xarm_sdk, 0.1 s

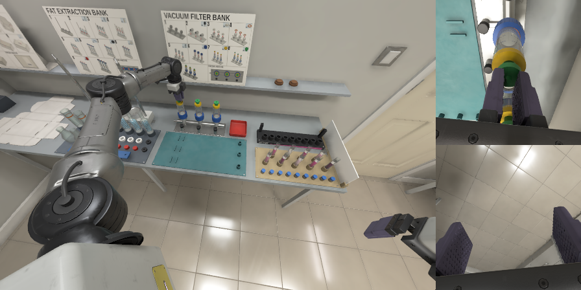R 464 -138 1200, 0 0 -100, 0 -100 0, 94. L 421 762 1003, 0 0 -100, 80 61 0, 14. Head 55 54. Camera 201 60 1517, 33 48 -81, 82 -57 0
right.set_servo_cartesian([464.4, -137.5, 1199.6, 180.0, 0.0, 0.0])
right.set_gripper_position(850)
left.set_servo_cartesian([421.1, 761.6, 1003.1, 180.0, 0.3, 127.3])
left.set_gripper_position(125)
head.move(55.4, 54.4)

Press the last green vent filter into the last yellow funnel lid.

right.set_servo_cartesian([464.3, -137.5, 1199.4, 180.0, 0.0, 0.0])
left.set_servo_cartesian([419.7, 759.6, 1014.1, 180.0, 0.4, 127.2])
left.set_gripper_position(487)
